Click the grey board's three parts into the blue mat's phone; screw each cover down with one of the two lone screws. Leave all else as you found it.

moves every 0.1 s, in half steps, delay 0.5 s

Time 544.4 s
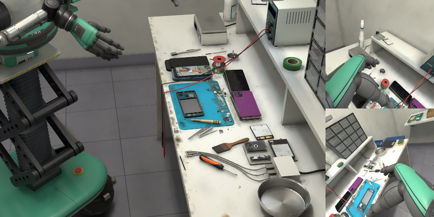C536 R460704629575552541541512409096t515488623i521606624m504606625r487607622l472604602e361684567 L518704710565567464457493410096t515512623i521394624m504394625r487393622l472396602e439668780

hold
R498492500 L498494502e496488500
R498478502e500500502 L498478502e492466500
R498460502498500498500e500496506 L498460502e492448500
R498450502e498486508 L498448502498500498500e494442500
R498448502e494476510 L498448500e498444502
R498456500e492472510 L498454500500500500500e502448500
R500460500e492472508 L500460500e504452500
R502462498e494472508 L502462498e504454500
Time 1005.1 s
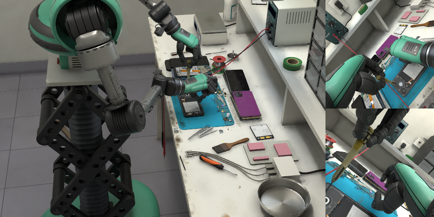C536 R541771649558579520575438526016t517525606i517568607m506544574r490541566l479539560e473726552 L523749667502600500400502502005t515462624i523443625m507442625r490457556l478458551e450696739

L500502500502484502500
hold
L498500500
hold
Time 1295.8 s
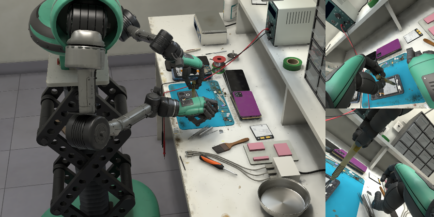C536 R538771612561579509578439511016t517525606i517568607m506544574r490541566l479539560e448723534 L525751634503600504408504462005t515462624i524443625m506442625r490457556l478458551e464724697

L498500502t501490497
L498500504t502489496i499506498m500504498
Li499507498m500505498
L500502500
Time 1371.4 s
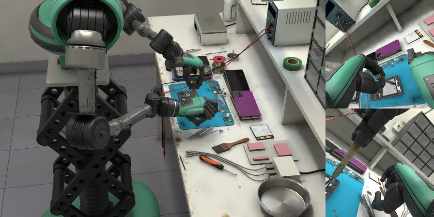C536 R538771612561579509578439511016t517525606i517568607m506544574r490541566l479539560e448723534 L525752634505600503408506462005t514462624i524443625m506442625r490457556l478458551e468720701

Lt501490497i499505498m500504498r500500499
L498500498
Lt501492497l500499499
L498502498
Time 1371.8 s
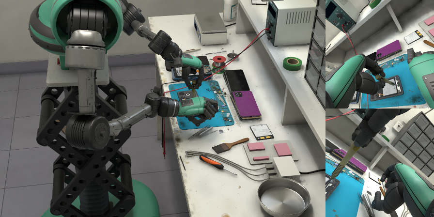C536 R538771612561579509578439511016t517525606i517568607m506544574r490541566l479539560e448723534 L525752634505600503408506462006t514463624i523443625m506442625r490457557l478459551e468720701

hold
Lt501490497i499506498m500505498
L500502500t502488496i499507498m500506498
Lt502487496
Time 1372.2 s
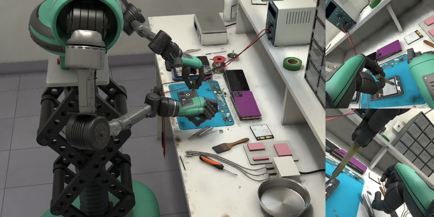C536 R538771612561579509578439511016t517525606i517568607m506544574r490541566l479539560e448723534 L525752634505600503408506462005t514462624i523443625m506442625r490457556l478459552e468720701

hold
Lt501488496
Lt501490497i498506498m500505498
Lt501491497i499505498m500504498
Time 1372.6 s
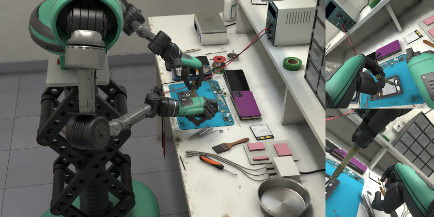C536 R538771612561579509578439511016t517525606i517568607m506544574r490541566l479539560e448723534 L525752633505600503408506462005t514462624i524443625m506442624r490457556l478458551e468721701

L500502500t501492497i499504498
Lt501493498
L498502500502500498500i499504499m500503499
L498502498502502498500t501489497i499505498m500504498
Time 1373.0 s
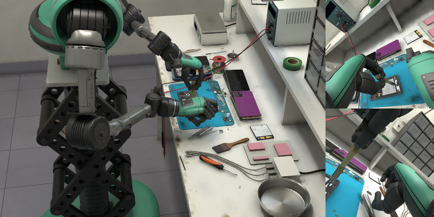C536 R538771612561579509578439511016t517525606i517568607m506544574r490541566l479539560e448723534 L525752633505600503408506462004t514462624i524443625m506442625r490457556l478458551e468721701

L500502500502514498500t502488496i498506498m500505498
L500502502502530498500
L498502504502548500500t501490497
L498502504500560500500i499506498
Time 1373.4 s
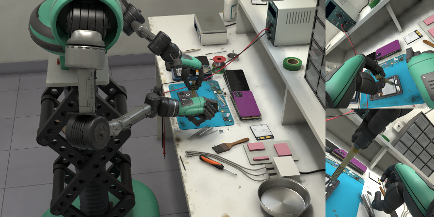C536 R538771612561579509578439511016t517525606i517568607m506544574r490541566l479539560e448723534 L525752633506600504408507462005t514463624i524443625m506442624r490457556l478458551e468721701

L500502504500564500500
L498504504500564500500
L498502502500554500500m500505498
L500502502500542500500t501491497i499505498m500504498
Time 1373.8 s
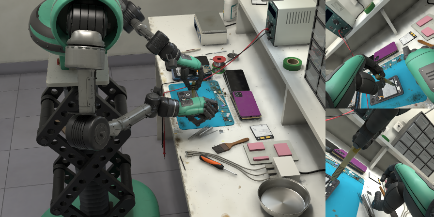C536 R538771612561579509578439511016t517525606i517568607m506544574r490541566l479539560e448723534 L524752633508600504402508482005t514462624i523443625m506442625r490457556l478458551e467718707

L500502502500524502500
hold
L500502500
Lt502490497i498506498m500505498
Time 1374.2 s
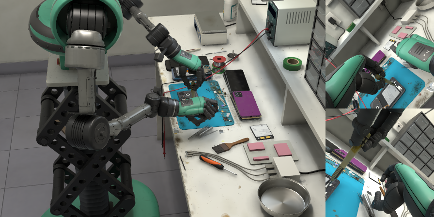C536 R538771612561579509578439511016t517525606i517568607m506544574r490541566l479539560e448723534 L524752634509600500404508525005t514462624i524443625m506442625r490457556l478458551e466711720

Lt502489496
L500498500
L500496500
L502496500498490500500m499506498
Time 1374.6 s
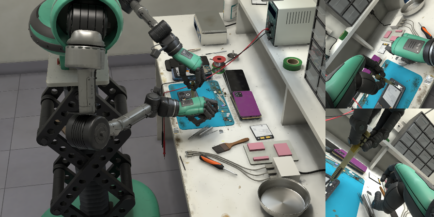C536 R538771612561579509578439511016t517525606i517568607m506544574r490541566l479539560e448723534 L524752634508600499407508535005t514462624i524443625m506442624r490457556l478458551e466708723

L502496500498470500500
L502498498498446502500
L504498498498422504500
L504500498498416504500e512548412
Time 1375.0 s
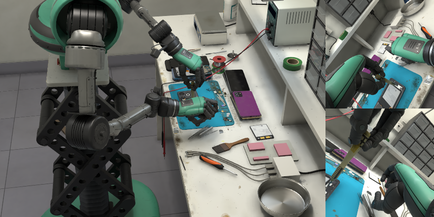C536 R538771612561579509578439511016t517525606i517568607m506544574r490541566l479539560e448723534 L524752634508600499407507535005t515462624i524443625m507442624r490457556l478458551e466708723

L504500498500428502500
L502500498502452502500
L500498500502478502500
hold
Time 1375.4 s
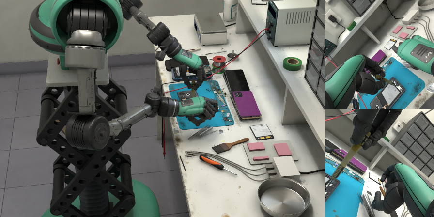C536 R538771612561579509578439511016t517525606i517568607m506544574r490541566l479539560e448723534 L525752634506600500400506498005t515462624i524443625m506442625r490457556l478458551e466716713

hold
L500500500
hold
L504500500
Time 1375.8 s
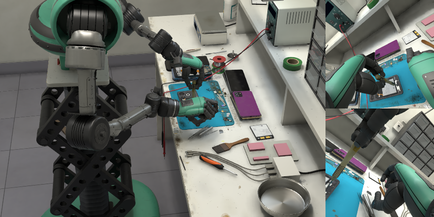C536 R538771612561579509578439511016t517525606i517568607m506544574r490541566l479539560e448724534 L525752634504600502407504462005t515462624i524443625m506442625r490457556l478458551e467721701

L504500502
hold
hold
L500502500
hold
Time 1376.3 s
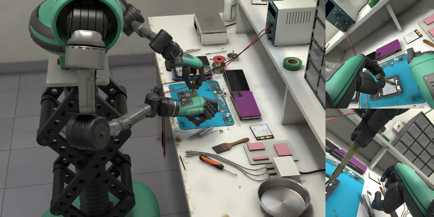C536 R538771612561579509578439511016t517525606i517568607m506544574r490541566l479539560e448723534 L525752634504600502407504462005t515462624i524443625m506442625r490457556l478458551e467721701

hold
hold
L500498500t500489497
L500496500
hold
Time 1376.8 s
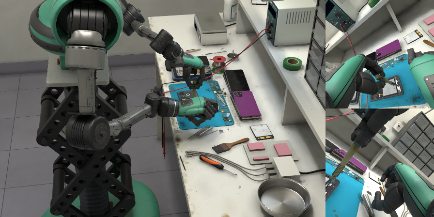C536 R538771612561579509578439511016t517525606i517568607m506544574r490541566l479539560e448723534 L526752634504600502407504462004t515462624i524443625m506442625r490457556l478458551e467721701

hold
Lt501491497i499505499m500504498
Lt501492497
Lt501493498i499504499
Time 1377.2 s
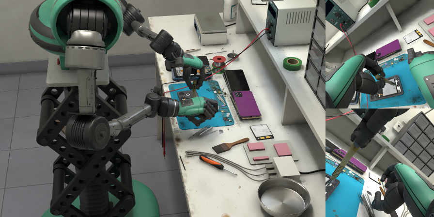C536 R538771612561579509578439511016t517525606i517568607m506544574r490541566l479539560e448724534 L526752634504600502407504462005t514462624i524443625m506442625r490457556l478458551e467721701

Lt501494498m501503498
hold
L498498496t500494498i499503499m500502499l501500501
L498498494r500500501
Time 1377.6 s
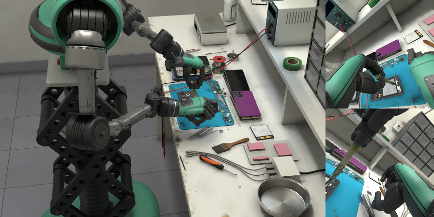C536 R538771612561579509578439511016t517525606i517568607m506544574r490541566l479539560e448724534 L526752634504600502407504462005t514462624i524443625m506442625r490457556l478458551e467721701

L498500494t500493498i499504499m500503499
Lt501492498m500504499r499500500
Li499505498l500500499
hold
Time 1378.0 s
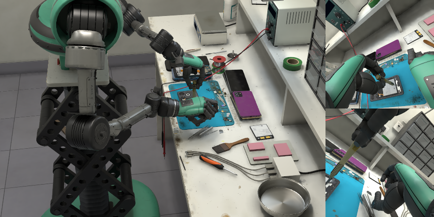C536 R538771612561579509578439511016t517525606i517568607m506544574r490541566l479539560e448724534 L526752634504600502407504462005t514463624i524443625m506442624r490457556l478458551e468721701

L500498502498498500500t501494498i500504498m500503498
L498498504494498498500t501495498i500503499m500502499l501500501
L498498506490500496500r500500501l501501501
L498498506t501494498i499503499m500503499
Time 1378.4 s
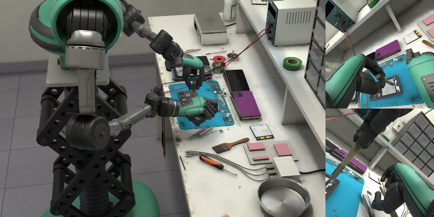C536 R538771612561579509578439511016t517525606i517568607m506544574r490541566l479539560e448724534 L525752633504600502407504462005t514463624i523443626m506442625r490457557l478458552e468721700

Lt501491497i499505498m500504498
Lt501490497i498505498m500505498r500500499
Lt501489497l500499499
Li498505498
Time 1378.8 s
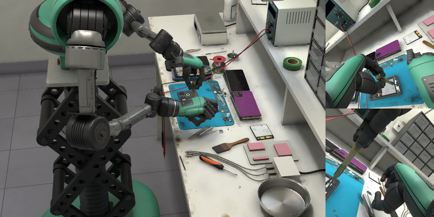C536 R538771612561579509578439511016t517525606i517568607m506544574r490541566l479539560e448724534 L525751633505600499408504461006t514463624i524443625m506442625r489457556l478458551e466721702

Lt501489496i499506498m500505498r500499499
Lt501490497
L498502504i499505498
L496504506t501491497m500504498
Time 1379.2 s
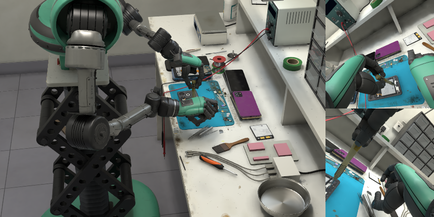C536 R538771612561579509578439511016t517525606i517568607m506544574r490541566l479539560e448723534 L525751634506600497408504462005t514463624i524443625m506442624r490457557l478459552e466721703

hold
hold
hold
L498498502
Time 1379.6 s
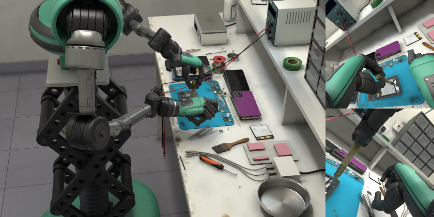C536 R538771612561579509578439511016t517525606i517568607m506544574r490541566l479539560e448723534 L525751634506600497408504462005t514462624i524443625m506442625r490457556l478458551e465721703

Lt501490497m500505498
L498500502t501489497
L500502500i499506498
hold
hold
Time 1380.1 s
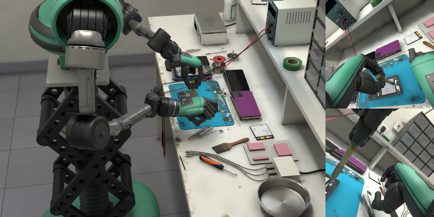C536 R538771612561579509578439511016t517525606i517568607m506544574r490541566l479539560e448724534 L525752635506600497408504462005t514462624i524443625m506442624r490457556l478458551e465721704

Lt501491497i499505499m500504498
Lt501492498
Lt501493498i499504499
Lt501494498m500503499
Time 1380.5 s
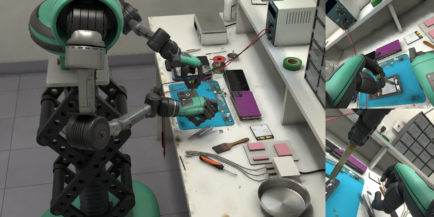C536 R538771612561579509578439511016t517525606i517568607m506544574r490541566l479539560e448723534 L524752635506600497408504461005t514462624i524443625m506442625r490457556l478458551e465721704

Lt501495498i499503499
L500498500t501496498i499502499m500502499r500501501l501501501
Lt501496499r500501502l501501502
L500496500t501494498i499503499m499503499
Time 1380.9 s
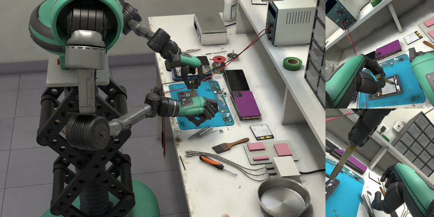C536 R538771612561579509578439511016t517525606i517568607m506544574r490541566l479539560e448723534 L524752635506600497408504462005t514462625i524443625m507442625r490457556l478458551e465721704

Lt501490497i499505498m499504498
Lt501489496i499506498m500505498r500500499l500500499
L500500500m500505498
Lt501489496r500499498l500499499
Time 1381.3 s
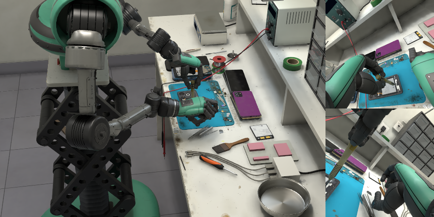C536 R538771612561579509578439511016t517525606i517568607m506544574r490541566l479539560e448724534 L524752635506600497408504462006t515463624i524442625m507442625r490458557l478459552e465721704

Ll500499499
Lt501488497i498506498
L502500498m500506498
L504500496
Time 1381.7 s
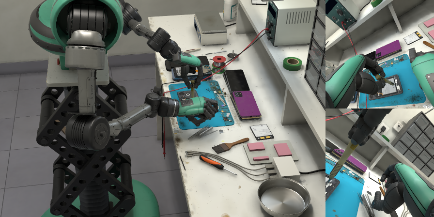C536 R538771612561579509578439511016t517525606i517568607m506544574r490541566l479539560e448724534 L524752635506600497408504462005t515462624i524443625m506442624r490458557l478459552e465721704

Lt502490497m500505498
Lt501492497i499505498m500504498
Lt501494498i500504499m500503499
Lt500495498i500503499m500502499
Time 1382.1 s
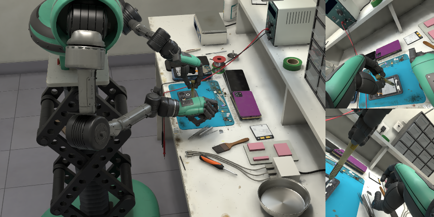C536 R538771612561579509578439511016t517525606i517568607m506544574r490541566l479539560e448723534 L524752635506600497408504462005t515462624i524442625m506442625r490457556l478458551e465721704

Lt500495498r500501501l501501501
L498500500
L496500500r500501502l501501502
L496498500t501492498i499504499m500504499r500500501l500500501
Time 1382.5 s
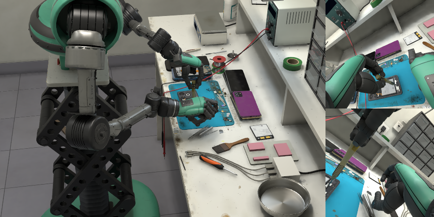C536 R538771612561579509578439511016t517525606i517568607m506544574r490541566l479539560e448724534 L525752634506600497408504462005t515462624i524442625m506442625r490457556l478458551e465721703

Lt501490497i498505498m500504498r500499499l500499500
Lm500505498l500499499
L500500500
Lt501491497m500504498l500500499
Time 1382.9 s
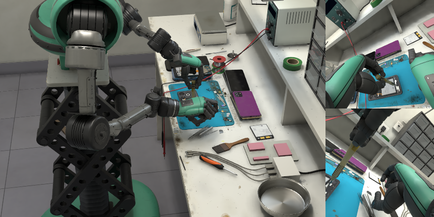C536 R538771612561579509578439511016t517525606i517568607m506544574r490541566l479539560e448724534 L525752635506600497408504462006t515463624i524443625m506442625r490458557l479459552e465721704

L502500502r500500499
L504500504
hold
Lt501490497
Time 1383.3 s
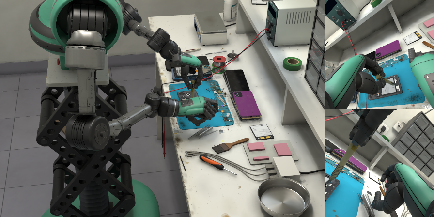C536 R538771612561579509578439511016t517525606i517568607m506544574r490541566l479539560e448724534 L524752635506600497408504462005t515462624i523442625m506442625r490457557l478458552e465721704

Li499506498
hold
hold
L500498498
L498498496
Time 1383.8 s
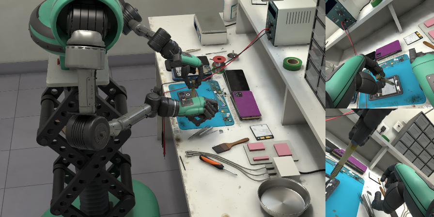C536 R538771612561579509578439511016t517525606i517568607m506544574r490541566l479539560e448724534 L525752635506600497408504462005t515462624i523442625m506442625r490457556l478458551e465721704

L498500498
hold
L500502500
hold
